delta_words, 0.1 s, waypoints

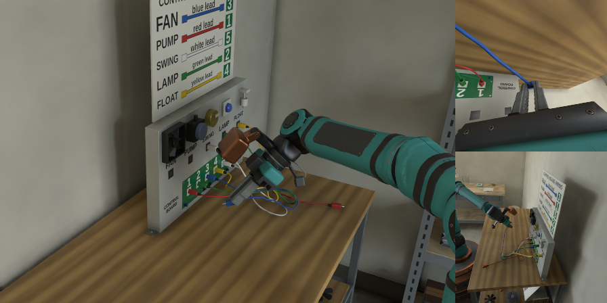R 49 644 1096, -66 74 -14, 21 -1 -98, 12. Base. Camera 778, 2 43 90, 100 -4 0

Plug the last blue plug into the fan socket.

R left 40 up 27 away 15 tipaway 2 cw 16 tipleft 2 close 9 B500500500
